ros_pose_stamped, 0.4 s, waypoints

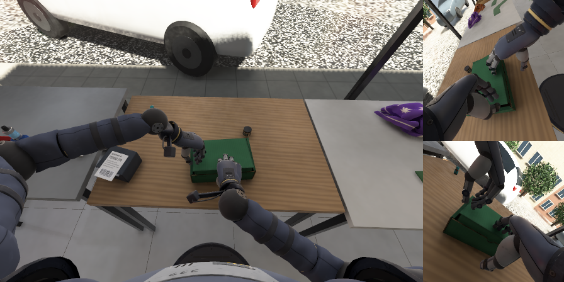R 404 -38 97, 25 0 -97, 97 0 25, 83, tips 15 -1 125, 21 96 125, 4 98 125, -13 95 122, -27 94 108. L 446 63 128, -17 5 -98, -34 93 11, 8, tips 15 -35 124, 21 -58 125, 4 -58 125, -13 -59 122, -27 -61 109. Base. Head 0 54. Camera 123 -1 706, 58 0 -81, 0 -100 0
right_pose: {position: {x: 0.4036, y: -0.0384, z: 0.0971}, orientation: {x: 0.703, y: 0.701, z: 0.088, w: 0.087}}
right_gripper: {position: 0.0830}
right_thumb: {thumb_x: 0.0149, thumb_y: -0.0009, thumb_z: 0.1247}
right_index: {index_x: 0.0210, index_y: 0.0965, index_z: 0.1250}
right_middle: {middle_x: 0.0045, middle_y: 0.0975, middle_z: 0.1246}
right_ring: {ring_x: -0.0130, ring_y: 0.0954, ring_z: 0.1221}
right_little: {little_x: -0.0272, little_y: 0.0936, little_z: 0.1075}
left_pose: {position: {x: 0.4463, y: 0.0635, z: 0.1285}, orientation: {x: 0.178, y: -0.980, z: -0.039, w: 0.082}}
left_gripper: {position: 0.0080}
left_thumb: {thumb_x: 0.0148, thumb_y: -0.0354, thumb_z: 0.1241}
left_index: {index_x: 0.0210, index_y: -0.0582, index_z: 0.1252}
left_middle: {middle_x: 0.0040, middle_y: -0.0585, middle_z: 0.1254}
left_ring: {ring_x: -0.0127, ring_y: -0.0591, ring_z: 0.1217}
left_little: {little_x: -0.0273, little_y: -0.0610, little_z: 0.1092}
base: {forward: 0.0000, left: 0.0000, turn_left: 0.000}
head: {pan: 0.001, tilt: 0.950}

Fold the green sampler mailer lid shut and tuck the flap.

right_pose: {position: {x: 0.4032, y: -0.0383, z: 0.0968}, orientation: {x: 0.703, y: 0.701, z: 0.087, w: 0.086}}
right_gripper: {position: 0.0801}
right_thumb: {thumb_x: 0.0150, thumb_y: -0.0009, thumb_z: 0.1247}
right_index: {index_x: 0.0210, index_y: 0.0949, index_z: 0.1260}
right_middle: {middle_x: 0.0045, middle_y: 0.0928, middle_z: 0.1255}
right_ring: {ring_x: -0.0130, ring_y: 0.0956, ring_z: 0.1221}
right_little: {little_x: -0.0276, little_y: 0.0959, little_z: 0.1065}
left_pose: {position: {x: 0.4459, y: 0.0536, z: 0.1264}, orientation: {x: 0.168, y: -0.981, z: -0.055, w: 0.085}}
left_gripper: {position: 0.0084}
left_thumb: {thumb_x: 0.0148, thumb_y: -0.0351, thumb_z: 0.1242}
left_index: {index_x: 0.0210, index_y: -0.0576, index_z: 0.1251}
left_middle: {middle_x: 0.0040, middle_y: -0.0579, middle_z: 0.1252}
left_ring: {ring_x: -0.0127, ring_y: -0.0592, ring_z: 0.1216}
left_little: {little_x: -0.0274, little_y: -0.0612, little_z: 0.1092}
head: {pan: 0.000, tilt: 0.948}
